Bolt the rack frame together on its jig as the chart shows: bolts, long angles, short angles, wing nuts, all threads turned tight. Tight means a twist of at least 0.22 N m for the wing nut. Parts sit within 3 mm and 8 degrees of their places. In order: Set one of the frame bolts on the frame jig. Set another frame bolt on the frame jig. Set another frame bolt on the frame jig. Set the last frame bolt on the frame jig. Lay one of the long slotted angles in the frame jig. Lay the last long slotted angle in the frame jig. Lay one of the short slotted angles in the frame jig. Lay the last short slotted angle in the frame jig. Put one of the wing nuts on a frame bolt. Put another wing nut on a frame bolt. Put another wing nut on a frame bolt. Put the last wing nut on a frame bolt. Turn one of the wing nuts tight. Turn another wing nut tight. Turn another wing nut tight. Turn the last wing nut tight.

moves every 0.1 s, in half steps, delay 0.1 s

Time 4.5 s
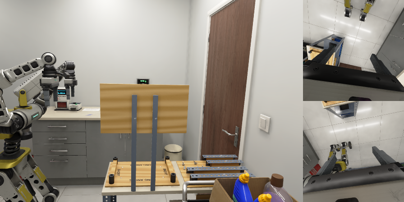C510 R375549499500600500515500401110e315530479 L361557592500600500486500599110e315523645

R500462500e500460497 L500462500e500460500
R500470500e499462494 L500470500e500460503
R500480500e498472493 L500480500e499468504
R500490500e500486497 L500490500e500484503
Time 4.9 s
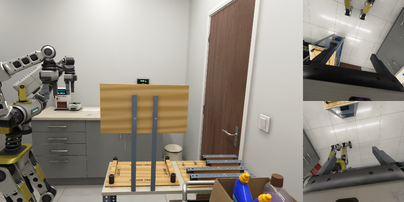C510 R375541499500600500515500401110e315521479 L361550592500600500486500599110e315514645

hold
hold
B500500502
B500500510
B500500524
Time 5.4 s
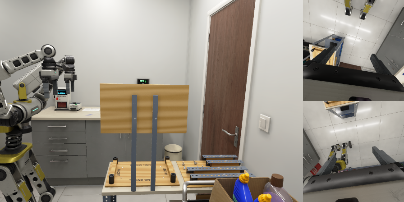C510 R375541499500600500515500401110e315520478 L361549593500600500486500599110e315512646

B500500538
R502498504 B500500551
L500500503 B500500561
R501500501 B500500568
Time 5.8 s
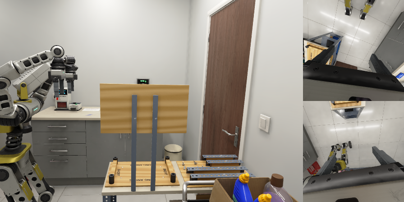C510 R383540510500600500525500403110e325519483 L359549601500600500475500597110e308512649

B500500571
B500500571
B500500568
B500500562
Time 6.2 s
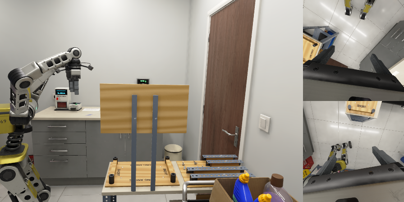C510 R395541534500600500545500411110e344519496 L351549618500600500455500590110e291512654

B500500552
B500500539
R499500498 B500500525
B500500511
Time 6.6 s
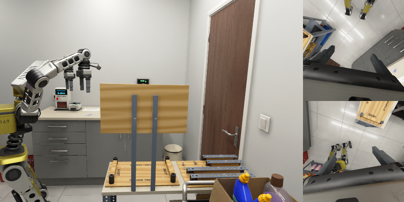C510 R400541554500600500559500419110e356519507 L343549630500600500442500581110e278512655

R500500496 L501498497 B502500501
B507500496
L502500499 B513500495
B519500493
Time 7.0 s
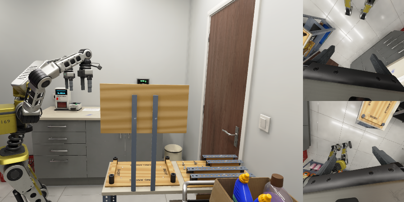C510 R401540556500600501560500420110e358520509 L343549631500600500440500580110e278512656

B525500491
B530500489
B535499487
B540499485
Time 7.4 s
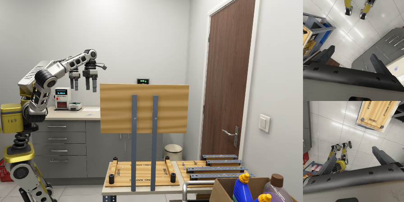C510 R408540559500600501558500419110e364520513 L353549635500600500442500582110e289512662

B545499483
B549499481
R501500502 B553499479
B556499478
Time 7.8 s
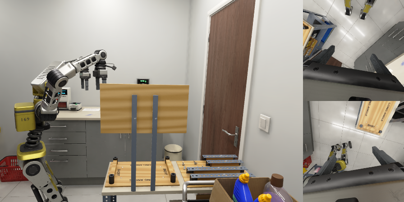C510 R423540563500600501554500416110e377520520 L372549643500600500447500585110e309512672

B560499477
B563499476
R502500499 B566499474
B568498473
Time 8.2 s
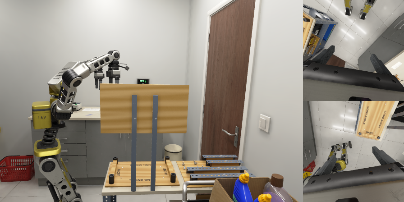C510 R443540568500600501548500412110e394520528 L398549651500600500453500588110e337512685

L502500499 B570498473
B572498473
B573498472
B573498472
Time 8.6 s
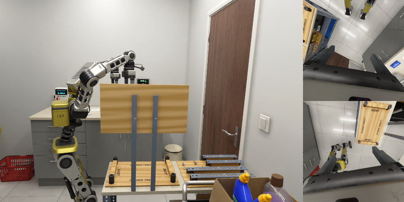C510 R467540572500600501540500409110e415520536 L429549658500600500460500592110e371512697

B573498472
B573498472
B572498472
B571498472
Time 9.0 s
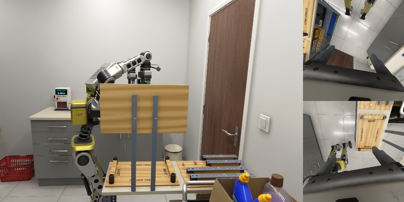C510 R493540573500600500532500405110e437520542 L462549663500600500468500595110e408512707

B570498473
B568499474
B565499475
B562499476
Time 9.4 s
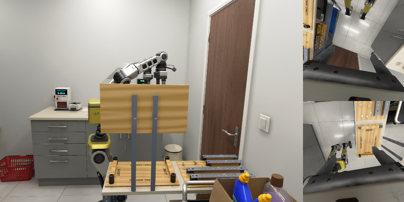C510 R518540573500600500524500403110e459520547 L494549665500600500476500597110e444512713

B559499477
B555499479
B551499480
B547499482
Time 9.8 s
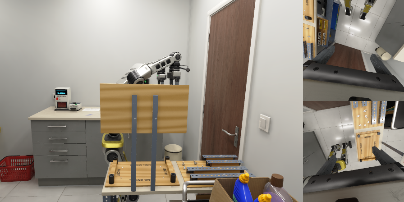C510 R538541571500600500518500402110e478520549 L522549664500600500483500599110e474512716

R499500502 L497500500 B543499483
B538499485
B533500487
B528500490
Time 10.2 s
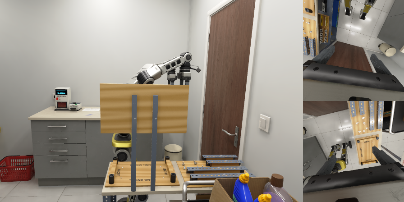C510 R553541569500600500512500401110e492520550 L541549663500600500488500599110e497512717

B522500492
B517500493
B511500495
B506500498
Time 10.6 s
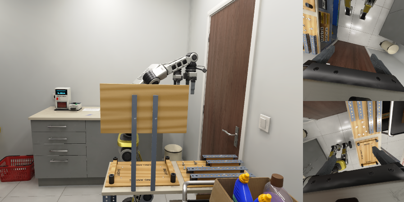C510 R561541568500600500510500400110e500520550 L552549661500600500491500600110e509512717

hold
hold
hold
hold
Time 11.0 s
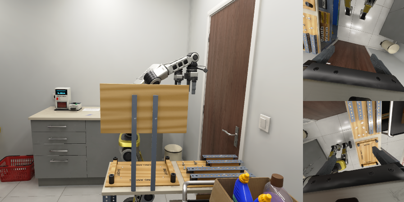C510 R562540567500600500509500400110e501520550 L553549661500600500491500600110e511512717

hold
B500500498
B500500494
B501500489
B501500483
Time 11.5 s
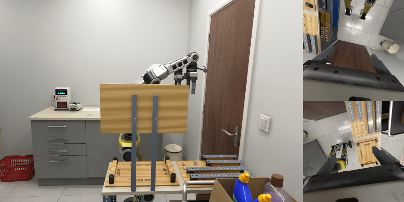C510 R562540567500600500509500400110e500520550 L553549661500600500492500600110e511512716

B501500476
R498500499 B502500470
B502500465
L501500498 B502500460
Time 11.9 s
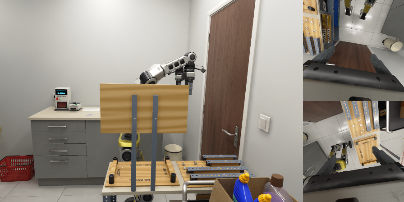C510 R556540561500600500502500400110e494520548 L554549655500600500499500600110e516512713

B503500455
B503500450
R501500498 B503500445
B503500441
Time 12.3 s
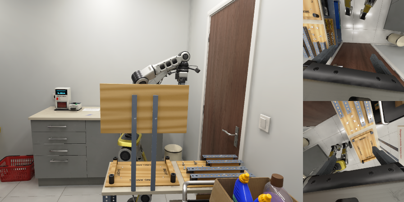C510 R544541550500600500488500401110e481520546 L556549643500600500513500599110e526512706

R498500499 B503500437
B504499433
B504499429
L500500498 B504500426
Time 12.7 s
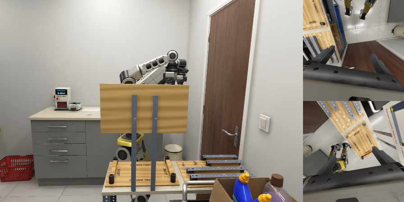C510 R525540537501600500469500405110e462520545 L554549627500600500531500595110e537512694

B504500424
B505500422
B505500419
B504500417
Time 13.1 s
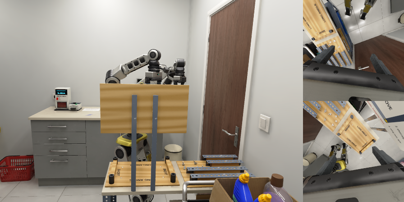C510 R500540527501600500448500414110e440520549 L548549608500600500552500585110e547512677

R498500500 L498500500 B504499416
B505499416
B505500416
B505500415
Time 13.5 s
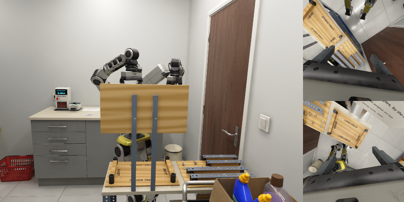C510 R469541523501600500428501430110e417520560 L537549588500600500572500569110e554512656

B505500415
B504499416
B504499418
B505500420
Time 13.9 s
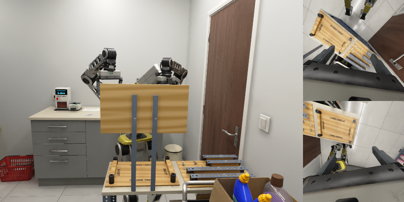C510 R439541527501600500413500451110e398520576 L521549573500600500588500548110e555512634

B505500422
B504500424
B504500427
B504500430
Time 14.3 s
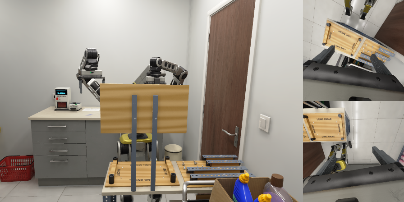C510 R413541537501600500404500473110e385520595 L503549562500600500597500526110e551512614

B504499433
B503499437
L500500500 B503500441
B503500446
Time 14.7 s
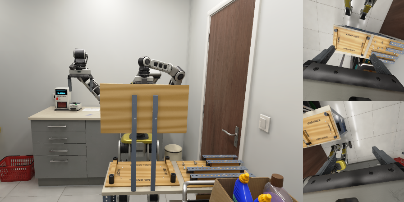C510 R392541551501600500400500494110e377520613 L486549557500600500600500505110e543512598

R503498499 B503500451
B502500456
B502500460
B502500466
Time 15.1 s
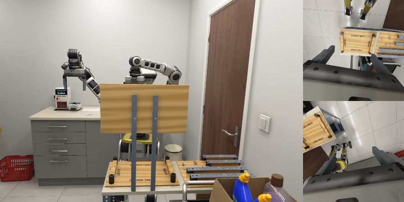C510 R379540564500600500400500509110e374520628 L473549555500600500600500490110e536512587

B502500472
R501500498 B501500477
L502500501 B501500483
R503500499 L502500501 B501500489
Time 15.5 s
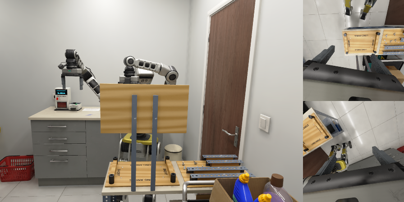C510 R373540572500600500402500518110e373520636 L465549555500600500598500481110e530512581

B500500495
hold
hold
hold
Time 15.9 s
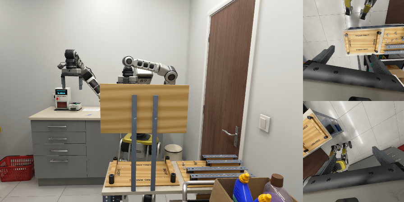C510 R372540574500600500402500520110e373520638 L464549556500600500598500479110e529512580

hold
L511512497500490500460
L526524497500478500460
L543538494500462500460
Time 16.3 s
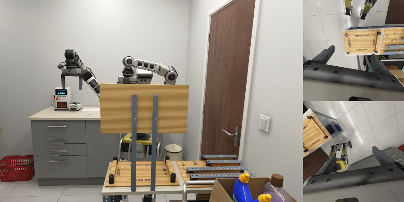C510 R372541574500600500402500520110e373520638 L465550556500600500598500482106e531512580

L559552490500450500460e564512493
L568564488500440500460e578524481
L575570486500434500485e581532479
L577572487500432500500e581536486
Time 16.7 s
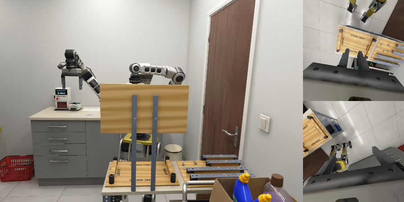C510 R372540574500600500402500520110e373520638 L477561554500600500598500518026e544514579

L576572488500432500500e579544485
L576570488500432500500e578552483
L577572487500432500500e577558487
L577572487500432500500e572558496
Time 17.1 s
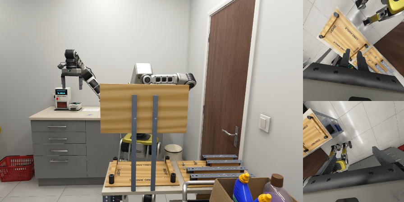C510 R372540574500600500402500520110e373520638 L493577551500600500577500564022e562524575

L577572487501432498500e568560501
L577570487501432498500e567564507
L577570487500432500500e566574509
L577572487500432500500e564576516
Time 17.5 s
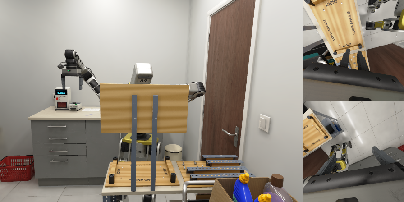C510 R372540574500600500402500520110e373520638 L510593548500600500536500593022e577538575

L577572487500432500500e558580523
L576572488501432498500e555588526
L576570489501432498500e547582532
L577570487500432500500e540576541
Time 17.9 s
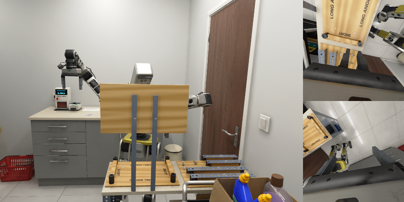C510 R372540574500600500402500520110e373520638 L527609545500600500485500599022e591556580

L577572487498432499500e533570545
L577572487499432498500e529562546
L575572486501434498500
L568574488500442500500
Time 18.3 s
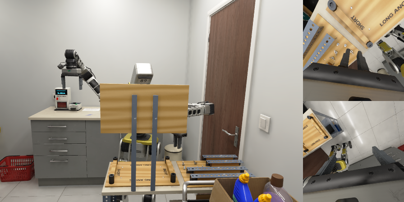C510 R372540574500600500402500520110e373520638 L544625542500600500437500578022e598572590

L555574491500452500500
L533562495498472499500
L513546498498488499500
L502524501
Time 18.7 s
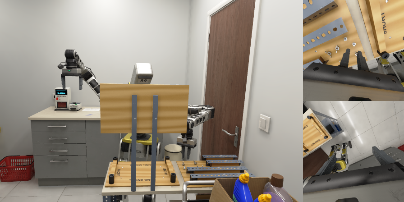C510 R372540574500600500402500520110e373519638 L556640540500600500414500551022e601578596

hold
L498500499
hold
L498502499
L496510499
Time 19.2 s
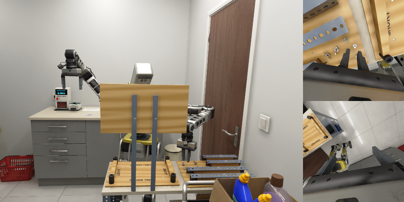C510 R372540574500600500402500520110e373519638 L556643540500600500414500550022e601578596

L492522498
L492536498
L496544499
L498540499
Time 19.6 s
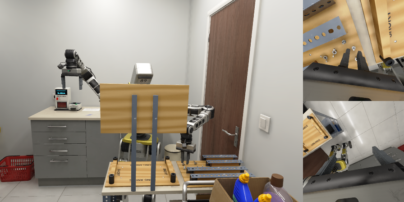C510 R372540574500600500402500520110e373519638 L555648540500600500414500550022e600577594

L500530500
L500516500
L500504500500500500478
hold
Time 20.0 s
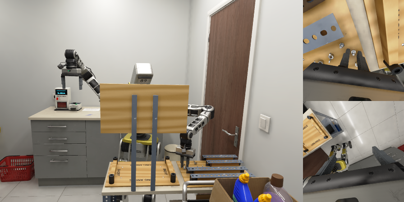C510 R372540574500600500402500520110e373519638 L555655540500600500414500550022e599577592

hold
L500500500
L500498500
L500482500
L498460499
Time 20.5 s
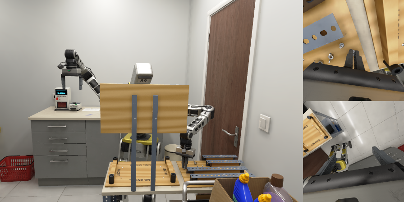C510 R372540574500600500402500520110e373519638 L555655540500600500414500550006e599577592

L496430499
L487412502
L446432505500496500500
L404462510502490501500
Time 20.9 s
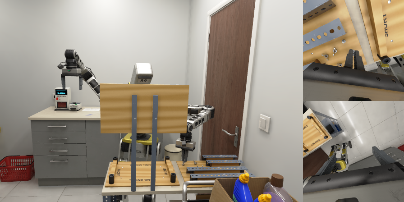C510 R372540574500600500402500520110e373519638 L553641540500600500414500550006e600577594

L380486511502488499500
L374496512500488500500
L373500514499488502500
L375502514499488502500
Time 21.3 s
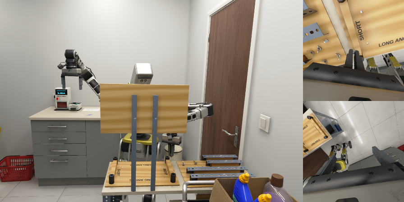C510 R372540574500600500402500520110e373519638 L530636542501600500410501543006e592569576

L373502514499488502500
L374500512501486502500
L374500512502486501500
L374500512499488502500
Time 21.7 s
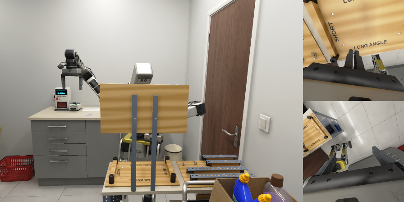C510 R372540574500600500402500520110e373519638 L502636545501600500406501535006e571564556

L374500512499488502500
L374500512499488502500e373494464
L374500512500488500500e372494476
L376500512500488500500
